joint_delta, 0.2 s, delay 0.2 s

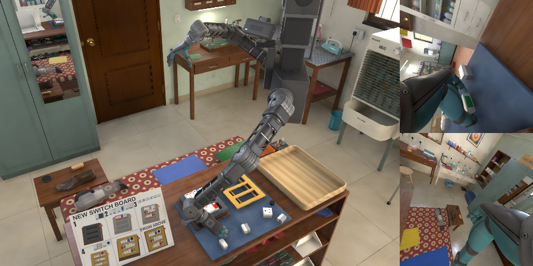R joints 123 8 -90 68 -93 88 -120, 586 39 653, 0 0 -100, 100 0 0, 96, tips 15 -12 123, 21 106 124, 4 106 125, -13 107 122. L joints 49 57 -95 42 -89 95 -69, 279 614 27, -38 -47 -79, 76 -65 2, 39, tips 15 -10 124, 15 -84 126, 6 -44 74, -10 -40 66. Torso joints 505. Base. Camera 221 1667 1380, 12 -81 -58, -99 -16 0

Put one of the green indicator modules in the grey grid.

L500500499501498498503495t500495500i500504500m500500500r500500500 B500500500
